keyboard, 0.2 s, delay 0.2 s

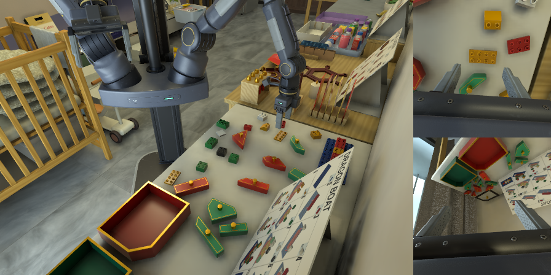R -263 255 641, 17 77 -61, 96 0 27, 110. L 278 610 850, 1 100 -1, 62 0 78, 71. Base. Camera 692, -2 63 78, 100 3 0

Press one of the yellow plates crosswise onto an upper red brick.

L> f1
